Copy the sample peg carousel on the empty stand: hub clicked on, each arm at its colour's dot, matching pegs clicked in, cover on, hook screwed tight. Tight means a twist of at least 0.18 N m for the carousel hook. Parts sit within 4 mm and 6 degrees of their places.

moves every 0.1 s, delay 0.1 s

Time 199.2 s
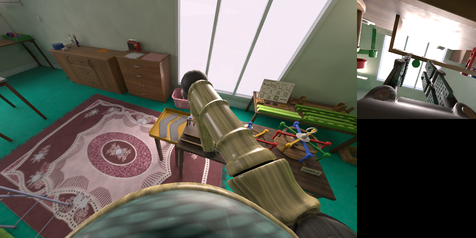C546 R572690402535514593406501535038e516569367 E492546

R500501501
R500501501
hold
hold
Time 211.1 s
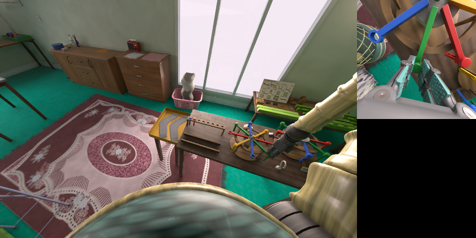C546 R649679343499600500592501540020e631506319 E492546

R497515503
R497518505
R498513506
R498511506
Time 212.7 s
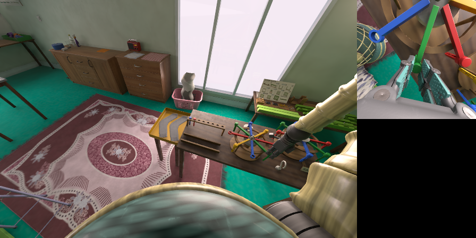C546 R648679343499600500591501540020e631506318 E492546

hold
hold
R500499499
R500492499
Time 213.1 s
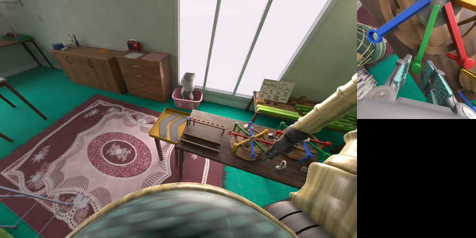C546 R648681343499600500591501540034e632507319 E492546

R498484501500501500500
R490476507500506499500
R480474515500511499504
R466483526500518500500
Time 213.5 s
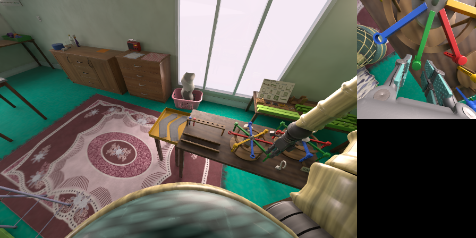C546 R647674344500600500593500537034e627501317 E492546

R455495534500525501500
R451501538500528500500
R452502538500528500500
R452501537500528501500
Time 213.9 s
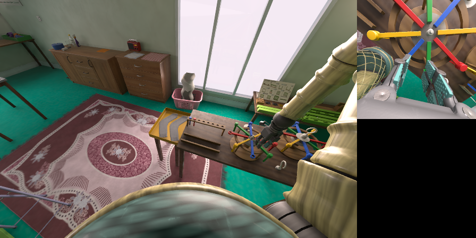C546 R630670358501600500600499503038e609497329 E492546

R451500537500528501500
R451500538501528501500
R451501538501528501500e442504521
R453501538501527501500e438505519
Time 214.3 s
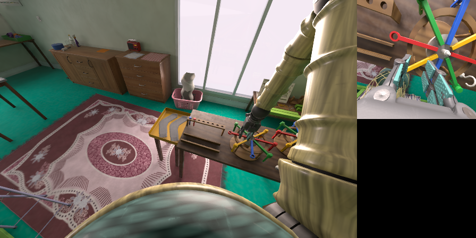C546 R609670374500600499592499461038e585499342 E492546

R452501537500527501500e437507516
R452500537500528501500e436509513
R452500537501528501500
R452501537501527500500
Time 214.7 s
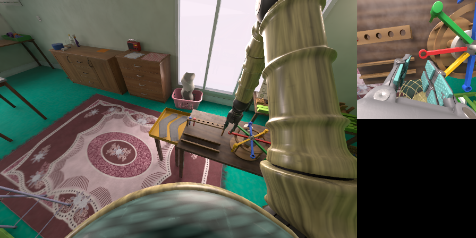C546 R589670390500600499568499427038e557504350 E492546

R452502537500527500500
R451501538501528501500
R452501537501528501500
R453501536500528500500
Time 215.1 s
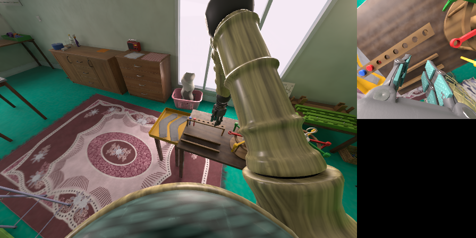C546 R568670407500600500532500405038e528513353 E492546

R453501537500528500500e461519497
R452502538501528501500e485511500
R455505536501526501500e498508503
R465519529501521500500e500517508
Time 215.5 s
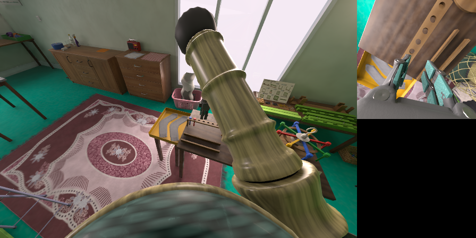C546 R547670424500600499489499401038e511523353 E492546

R475532521501516500500e496528511
R486533511501509501500e496525509
R496525503
R502514499
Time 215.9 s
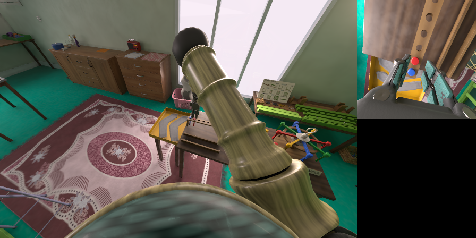C546 R535680433500600499466499406038e509534357 E492546

R502506499
R501502500
hold
R500501500
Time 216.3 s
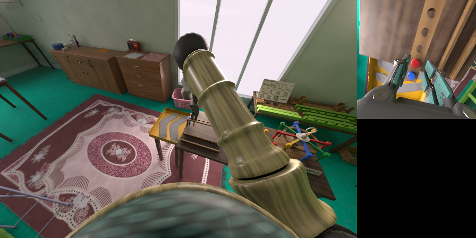C546 R535684433500600500465500406038e509537358 E492546

hold
hold
hold
R501506501
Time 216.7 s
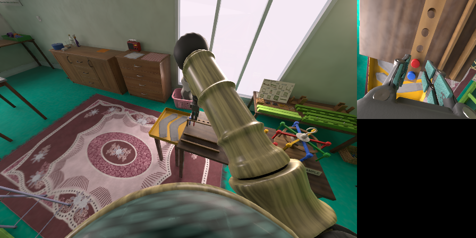C546 R535684433500600500466500406038e509536358 E492546

R502512502
R502514501
R501512500500500500462
R500507500
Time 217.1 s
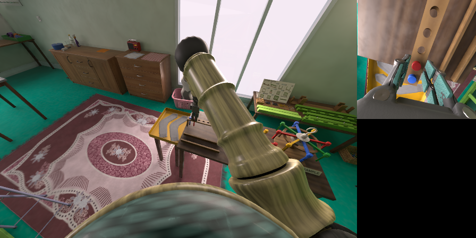C546 R536688434500600500466500406038e510539359 E492546

hold
hold
R500500500
R500494500
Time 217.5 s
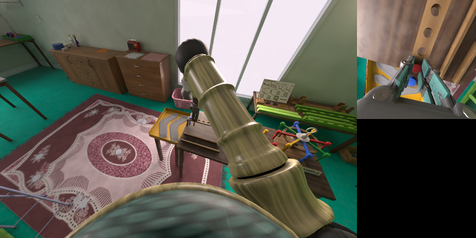C546 R536689434500600500466500406020e510541360 E492546

R499484499
R499469499
R500456499e501463486
R501448500e506457484
